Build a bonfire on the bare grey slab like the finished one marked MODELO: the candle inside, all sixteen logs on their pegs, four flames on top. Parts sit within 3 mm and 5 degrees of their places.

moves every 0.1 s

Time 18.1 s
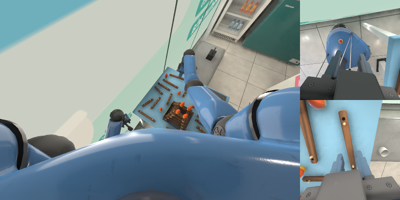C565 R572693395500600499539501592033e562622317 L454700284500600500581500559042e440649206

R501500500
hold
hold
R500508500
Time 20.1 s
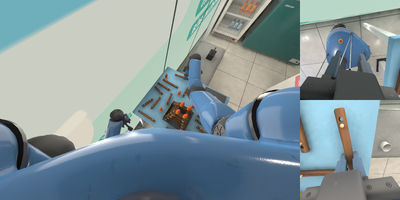C565 R586695388500600501542499591017e568629310 L454700284500600500581500559042e440649206

R554490470499504500500
R555494470499504500500
R554497470500504500500
R554498470500504500500
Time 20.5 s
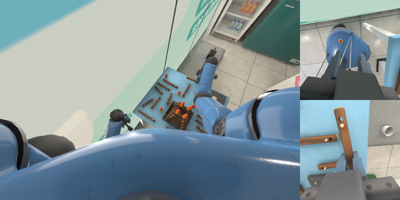C565 R610692374500600501548500588017e577633301 L454700284500600500581500559042e440649206

R554499470499504500500
R554499470500504499500
R553500470500503499500
R551502472500503500500
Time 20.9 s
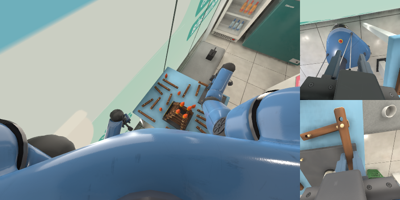C565 R634692361500600500553500585017e587633296 L454700284500600500581500559042e440649206

R547503475500504500500
R535503481
R522502487499501499500
R511501494
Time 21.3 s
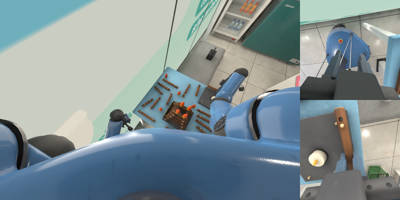C565 R650694352500600500556500583017e595630294 L454700284500600500581500559042e440649206

hold
hold
hold
hold
hold
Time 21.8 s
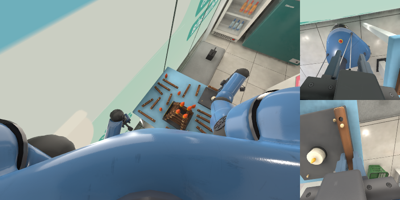C565 R651694351500600500556500583017e596629294 L454700284500600500581500559042e440649206

R497500495
R494502491
R494504491
R495504494
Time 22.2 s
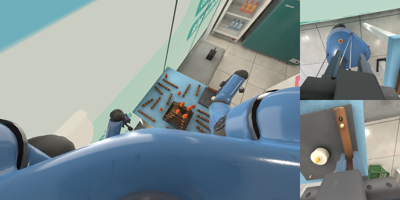C565 R649695349500600500556500583017e594632291 L454700284500600500581500559042e440649206

R498504497
R500505499
R500505500
R500505500501501500500
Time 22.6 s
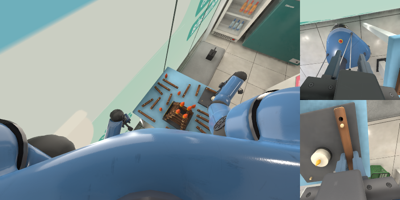C565 R649697348500600500556500583017e593633290 L454700284500600500581500559042e440649206

R499505500
R499505499500500500500
hold
R500501500
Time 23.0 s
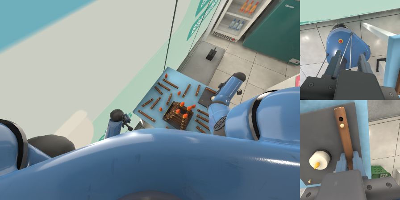C565 R649699348500600500557500582017e593633290 L454700284500600500581500559042e440649206

hold
hold
R500501500500500500516
hold
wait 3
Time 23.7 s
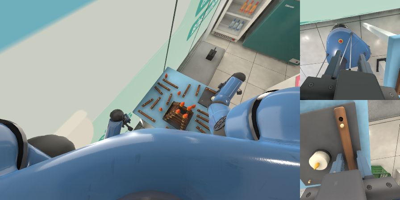C565 R648699348500600500557500582033e593633290 L454700284500600500581500559042e440649206

hold
R500494499
R499486497
R496476491
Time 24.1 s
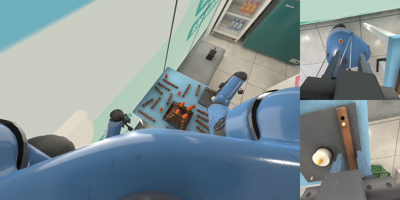C565 R648695347500600500557500582033e593634290 L454700284500600500581500559042e440649206

R490468481
R484471470500499500500
R478483459
R475496453499499501500
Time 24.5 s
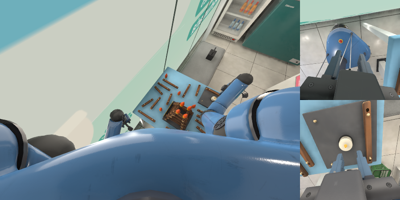C565 R640685332501600501556499583033e585643280 L454700284500600500581500559042e440649206

R475505452499499501500
R476510455
R478514458499499500500
R482514467
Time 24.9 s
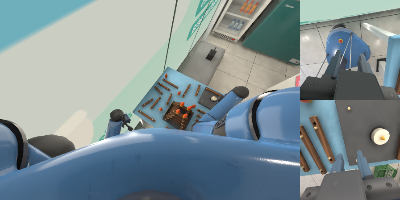C565 R630690313501600500555499584033e572651265 L454700284500600500581500559042e440649206

R488510477500499501500
R493506487
hold
hold
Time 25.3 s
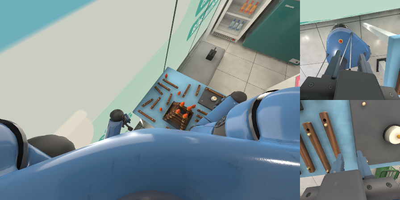C565 R628692308500600501554500584033e567653260 L454700284500600500581500559042e440649206

R500500500
hold
R500497500 L500497500
R500491500e500491500 L500491500e500491500
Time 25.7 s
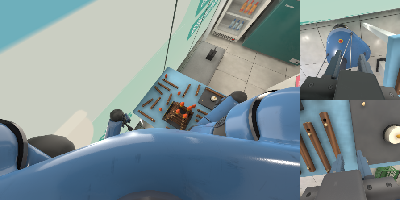C565 R628691308500600500554500584033e567653260 L454700284500600500581500559042e440649206

R500483500e499482500 L500483500e500482500
R500478500e500478500 L500477500e500478500
R500476499e500479500 L500475500e500479500
R500476500e500479500 L500477500e500480500
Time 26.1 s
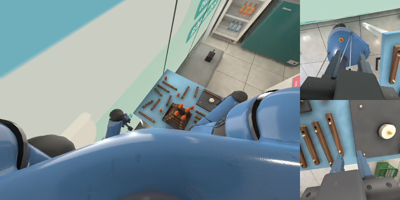C565 R628690308500600500554500584033e567654260 L454699285500600500581500559042e440650206

R500481500e500480500 L500482500e500480500
R500489500e499484499 L500490500e500484499
R500497500
hold
